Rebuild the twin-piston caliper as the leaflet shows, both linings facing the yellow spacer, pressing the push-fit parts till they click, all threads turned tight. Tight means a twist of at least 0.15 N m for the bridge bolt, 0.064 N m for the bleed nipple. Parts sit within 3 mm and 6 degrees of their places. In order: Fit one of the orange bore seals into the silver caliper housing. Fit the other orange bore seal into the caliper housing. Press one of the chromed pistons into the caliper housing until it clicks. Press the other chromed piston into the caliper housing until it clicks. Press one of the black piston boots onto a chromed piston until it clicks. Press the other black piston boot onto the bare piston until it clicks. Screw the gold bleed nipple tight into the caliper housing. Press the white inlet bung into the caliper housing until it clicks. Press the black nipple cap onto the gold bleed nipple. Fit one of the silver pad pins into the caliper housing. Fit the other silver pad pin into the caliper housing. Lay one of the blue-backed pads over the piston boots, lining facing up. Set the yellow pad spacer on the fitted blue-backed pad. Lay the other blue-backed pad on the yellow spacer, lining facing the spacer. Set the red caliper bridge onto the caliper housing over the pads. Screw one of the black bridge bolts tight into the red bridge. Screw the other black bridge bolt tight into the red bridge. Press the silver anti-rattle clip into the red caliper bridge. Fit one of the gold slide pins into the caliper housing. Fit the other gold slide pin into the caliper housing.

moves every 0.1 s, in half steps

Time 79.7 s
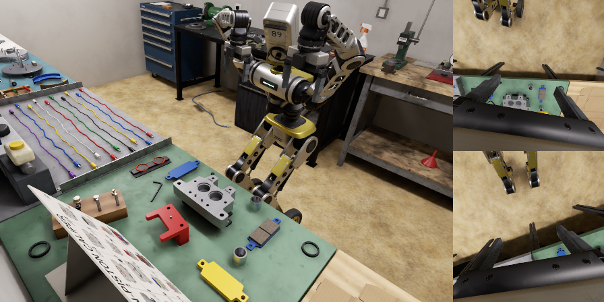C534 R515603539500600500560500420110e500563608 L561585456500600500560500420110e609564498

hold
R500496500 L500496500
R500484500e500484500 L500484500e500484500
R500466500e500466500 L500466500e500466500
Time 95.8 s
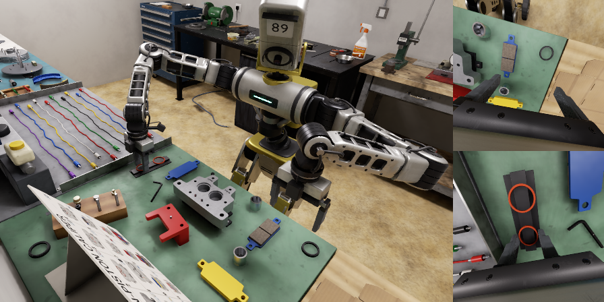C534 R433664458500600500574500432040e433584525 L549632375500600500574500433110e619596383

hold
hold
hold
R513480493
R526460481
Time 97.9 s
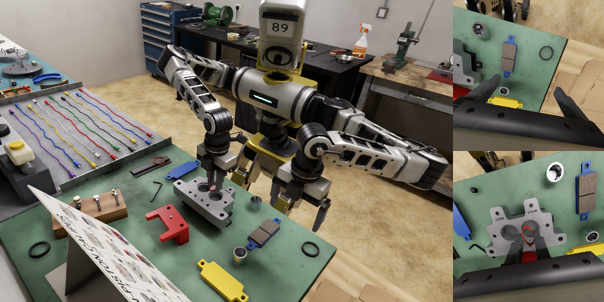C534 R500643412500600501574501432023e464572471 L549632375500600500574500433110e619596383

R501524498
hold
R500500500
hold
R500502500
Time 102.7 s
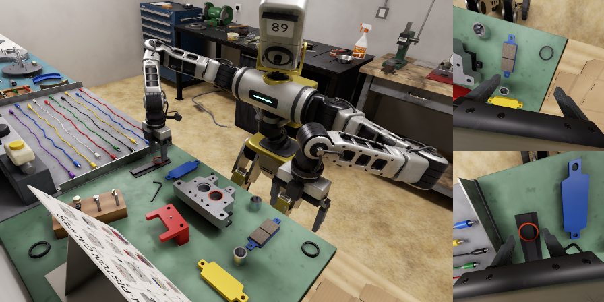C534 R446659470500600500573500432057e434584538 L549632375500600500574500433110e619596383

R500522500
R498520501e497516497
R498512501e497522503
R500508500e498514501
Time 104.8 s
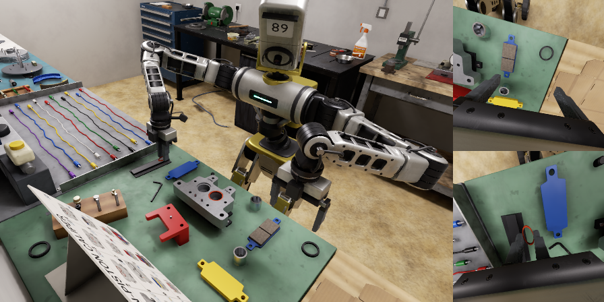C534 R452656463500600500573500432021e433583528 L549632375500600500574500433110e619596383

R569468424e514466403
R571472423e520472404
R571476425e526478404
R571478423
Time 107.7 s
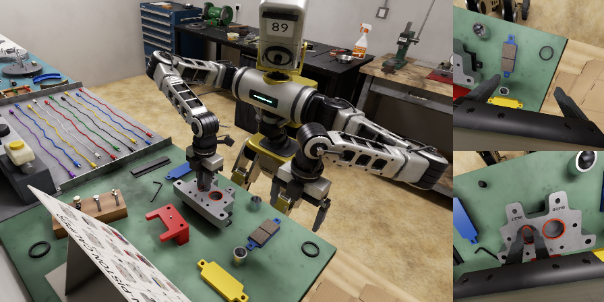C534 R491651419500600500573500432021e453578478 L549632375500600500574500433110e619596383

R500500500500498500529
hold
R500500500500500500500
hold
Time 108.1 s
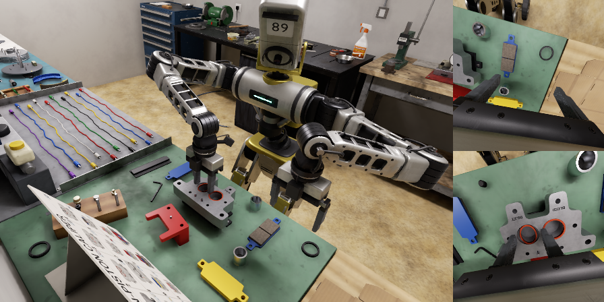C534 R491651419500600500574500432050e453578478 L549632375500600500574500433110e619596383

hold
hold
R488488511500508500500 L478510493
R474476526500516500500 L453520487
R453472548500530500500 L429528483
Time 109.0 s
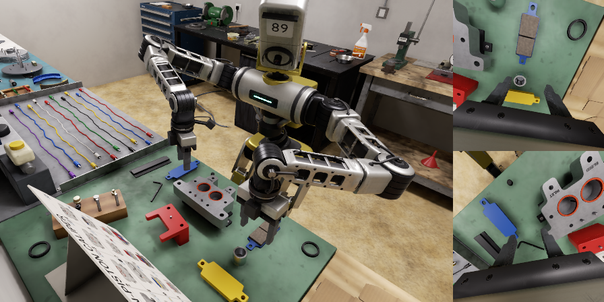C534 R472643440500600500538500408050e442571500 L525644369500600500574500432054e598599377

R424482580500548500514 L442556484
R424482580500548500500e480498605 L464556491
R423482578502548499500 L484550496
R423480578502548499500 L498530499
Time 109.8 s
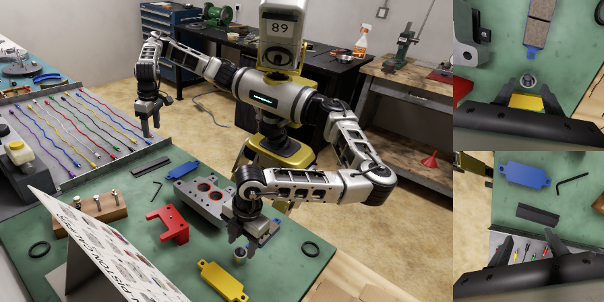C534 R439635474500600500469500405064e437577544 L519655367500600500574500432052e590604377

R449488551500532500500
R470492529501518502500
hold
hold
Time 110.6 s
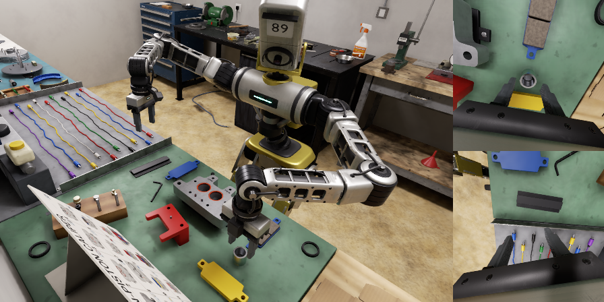C534 R434634479500600500458500409064e439580551 L519655367500600500574500432052e590605377

L499522502
L499520502
L500516500
L500512500
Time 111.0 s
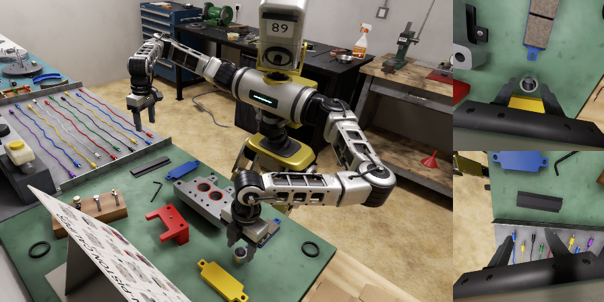C534 R434634479500600500458500409064e439580551 L518659367500600500574500432052e590605377

L500510500
L500506500
hold
hold
L500500500500500500475
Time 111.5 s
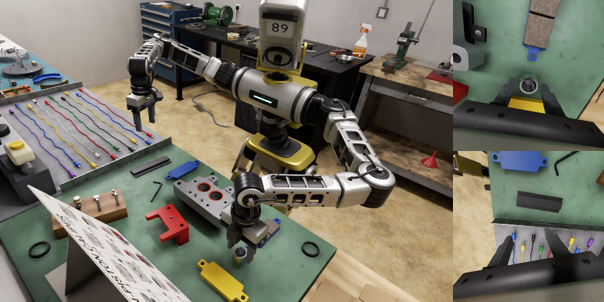C534 R434634479500600500458500409064e439580551 L518660367500600500574500432052e590606377

hold
hold
hold
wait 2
L497474505
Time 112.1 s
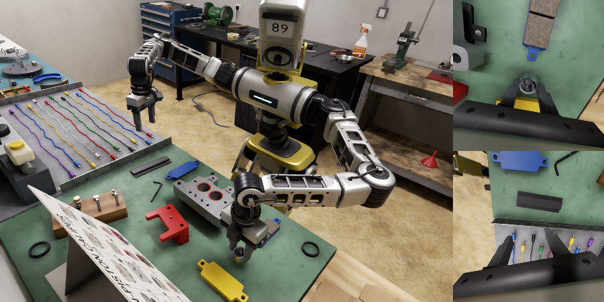C534 R434634479500600500458500409064e439580551 L518660367500600500574500432037e590606377

L495448514
L486430535
L477430556
L471438572
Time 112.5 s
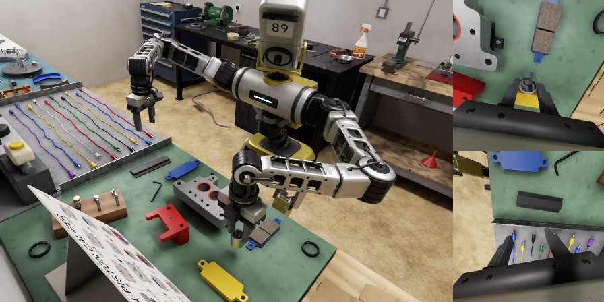C534 R434634479500600500458500409064e439580551 L516648374500600500574500432037e587601377

Re499500498 L468448581e461474502
L467458585e453474504
L465464588e450478507
Re501498502 L464472590
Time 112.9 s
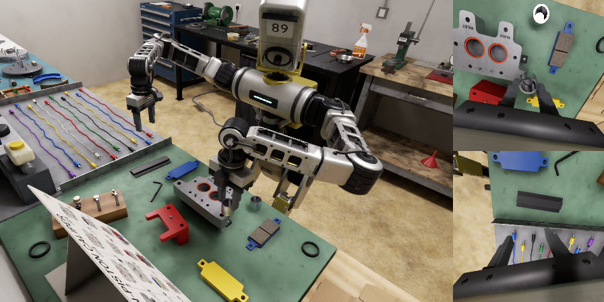C534 R434634479500600500458500409064e439581551 L508638393500600500574500432037e578596378

L463478588
L469492578
L477510562
L484526535
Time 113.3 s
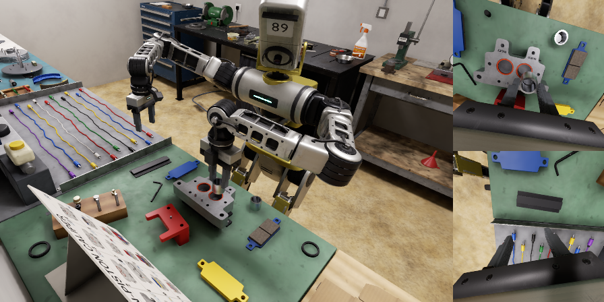C534 R434634479500600500458500409064e439580551 L502636409500600500574500432037e567594380

L493534514
L499524502
L500508500
hold
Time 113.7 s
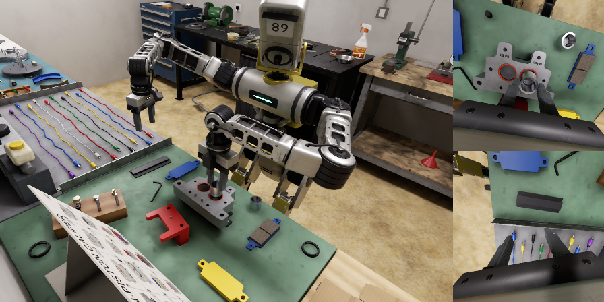C534 R434634479500600500458500409064e439580551 L501641411500600500574500432037e566597380

hold
L499506498
L499512498
L500514500
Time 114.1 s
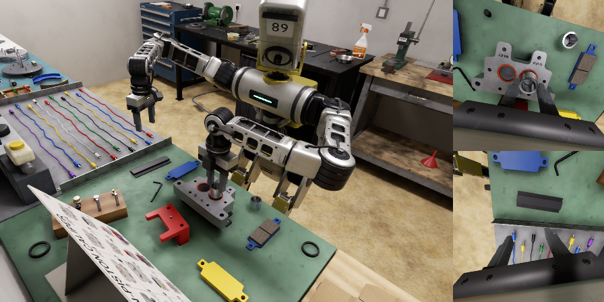C534 R434634479500600500458500409064e439580551 L501643411500600500574500432037e566597380

L500510500
L500508500
L500508500
L500506500
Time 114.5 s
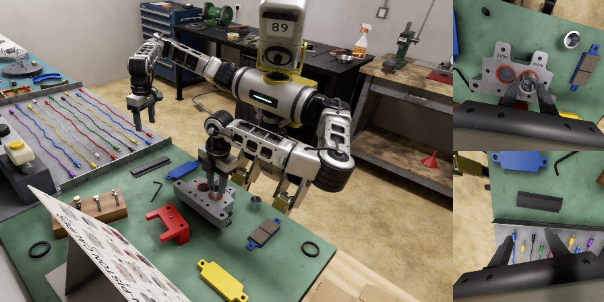C534 R434634479500600500458500409064e439580551 L501645411500600500574500432037e566598380

hold
hold
L500512500
L500524500
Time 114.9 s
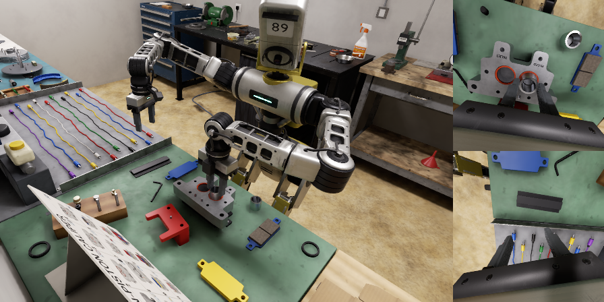C534 R434634479500600500458500409064e439580551 L501646411500600500574500432037e566599380

L500524500
L500514500
L500506500
L500502500500500500510
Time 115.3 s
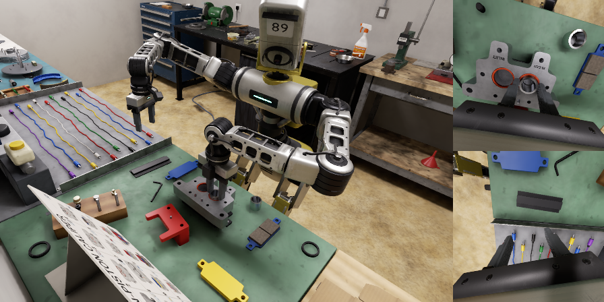C534 R434634479500600500458500409064e439580551 L501650411500600500574500432037e566601380

L500500500500500500508
hold
hold
L500498500
L500490500
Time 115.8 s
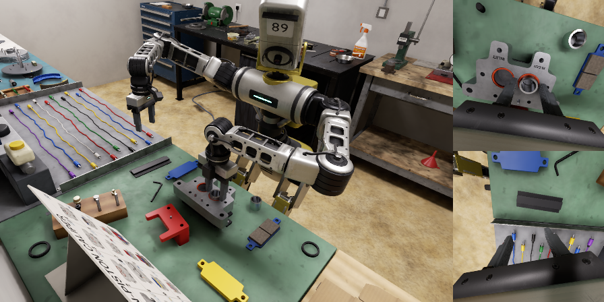C534 R434634479500600500458500409064e439580551 L501650411500600500574500432045e566601380

L500484500
L500488500
hold
hold
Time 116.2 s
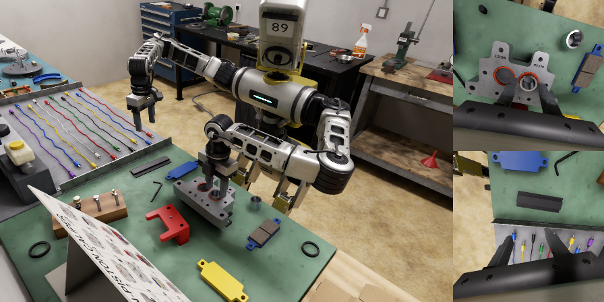C534 R434634479500600500458500409064e439580551 L501648411500600500574500432045e566600380

L501500502500500500475
hold
hold
hold
hold
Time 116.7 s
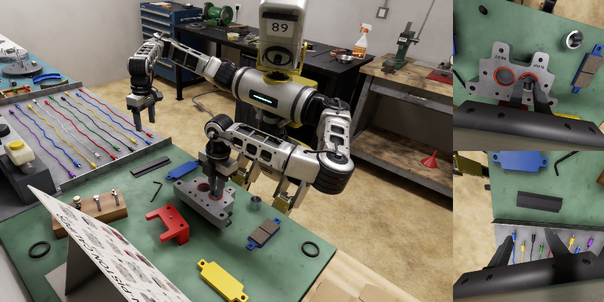C534 R434634479500600500458500409064e439580551 L501648411500600500574500432020e566600380

L500504500
L500508500
L500508500
hold
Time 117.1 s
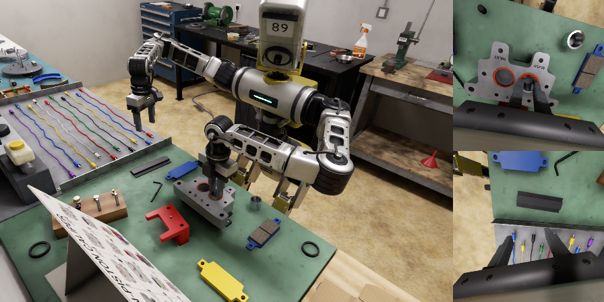C534 R434634479500600500458500409064e439580551 L501649411500600500574500432020e566601380

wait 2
L500510500
L500518500
L500526500
L500534500
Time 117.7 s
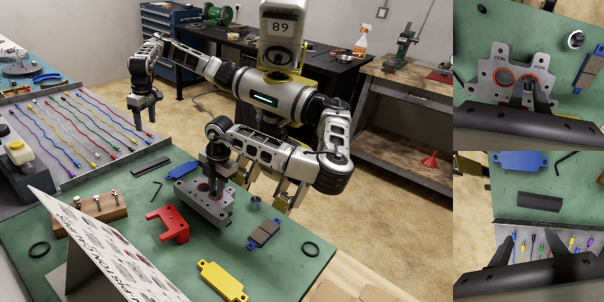C534 R434634479500600500458500409064e439580551 L501649411499600500574500432020e566601380

hold
hold
L499518498
L499504498
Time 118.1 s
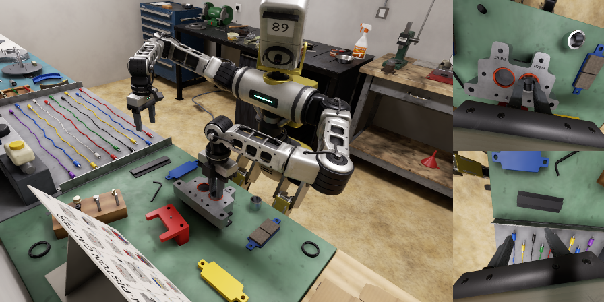C534 R434634479500600500458500409064e439580551 L501649411500600500574500432020e566601380

L500500500
hold
hold
hold
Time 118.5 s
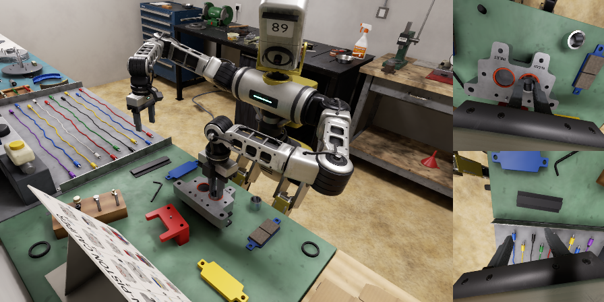C534 R434634479500600500458500409064e439580551 L501649411500600500574500432020e566601380

L513488501500510500500
L528478505500522500500
L556480510500538500500
L583488515500554500532
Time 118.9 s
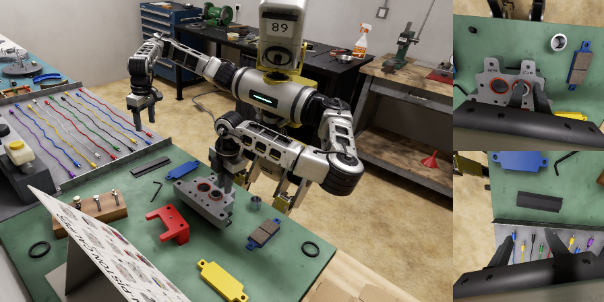C534 R434634479500600500458500409064e439580551 L510646413500600500558500418020e571600379

L596496518500564500500
L598504518500566500500
L587518516499560498500
L570530515501550498500
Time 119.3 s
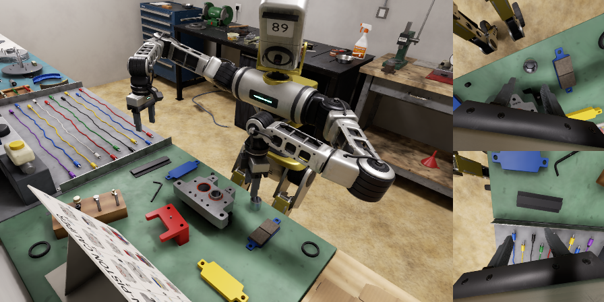C534 R434634479500600500458500409064e439580551 L529648416499600500516500401052e587601377

L542542510502534499500
L519546503500518500500
L504530501
L500510500
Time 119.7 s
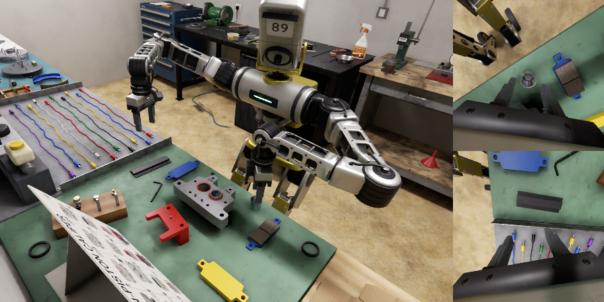C534 R434634479500600500458500409064e439580551 L533655417499600500504500400052e593606377

hold
hold
L500512500
L500524500
L500522500
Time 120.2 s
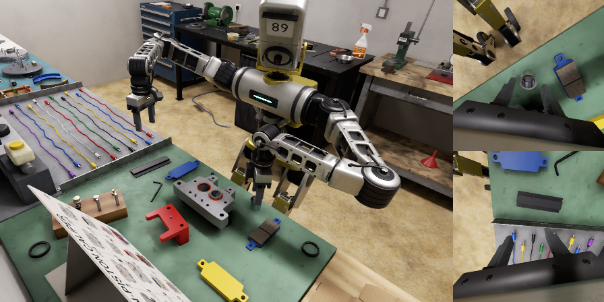C534 R434634479500600500458500409064e439580551 L533657417500600500504500400052e593607377

L500514500
L500512500
L500510500
L500506500
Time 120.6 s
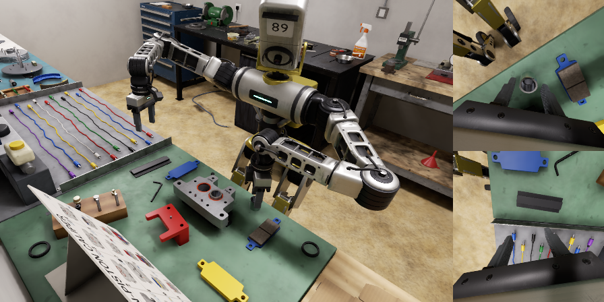C534 R434634479500600500458500409064e439580551 L533660417500600500504500400052e593608377

hold
hold
L500500500500500500475
hold
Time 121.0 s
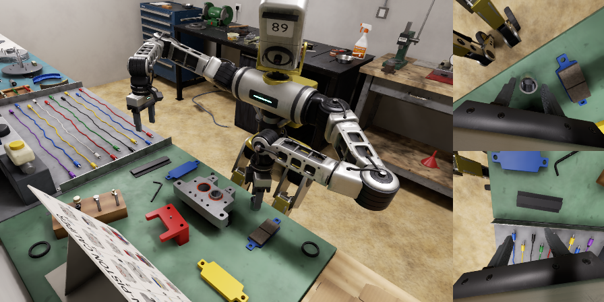C534 R434634479500600500458500409064e439580551 L533660417500600500504500400037e593608377

hold
hold
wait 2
L496468501
L490436501e482460496
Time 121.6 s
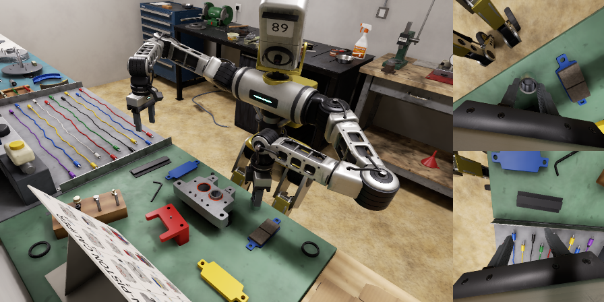C534 R434634479500600500458500409064e439580551 L533660417500600500504500400037e593607377

L469416502
L447412504
L420426504
L402450505
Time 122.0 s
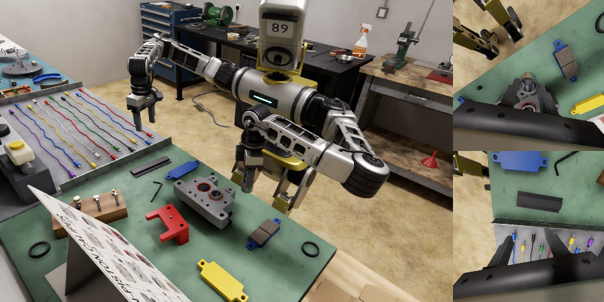C534 R434634479500600500458500409064e439580551 L525642418500600500504500400037e581598377

L392472508
L390486508
L396498507
L408506504
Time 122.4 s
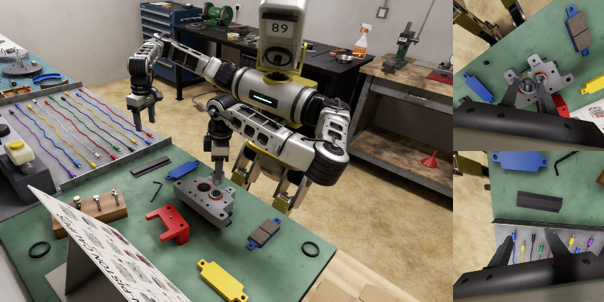C534 R434634479500600500458500409064e439580551 L499637419500600500504500400037e560595383

L441520503
L475530500
L495524497
L499510498
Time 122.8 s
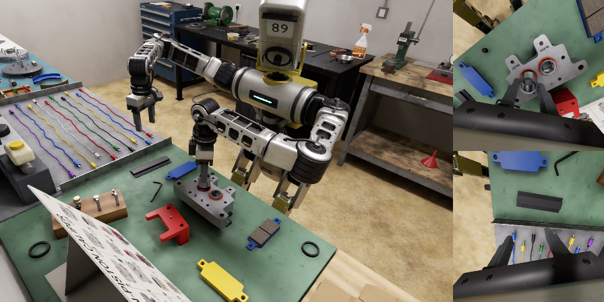C534 R434634479500600500458500409064e439580551 L491641420500600500504500400037e554597385

hold
hold
L500506500
L500512500
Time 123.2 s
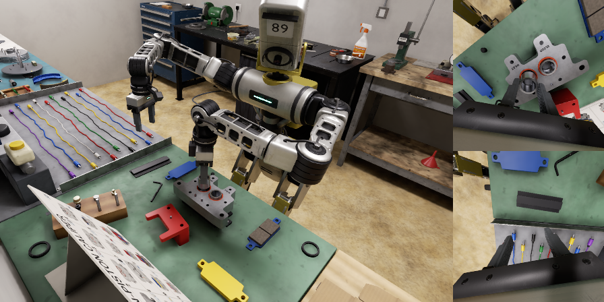C534 R434634479500600500458500409064e439580551 L491642420500600500504500400037e554598385

L500512500
L500510500
L500508500
L500508500
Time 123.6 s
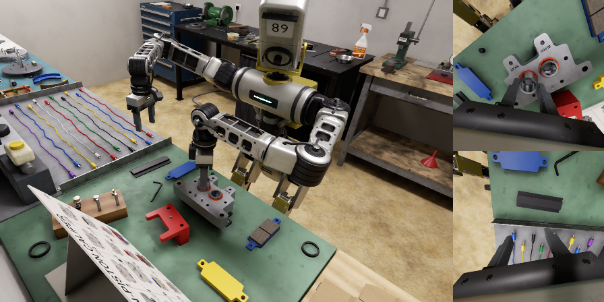C534 R434634479500600500458500409064e439580551 L491645420500600500504500400037e554599385

hold
hold
hold
L500512500
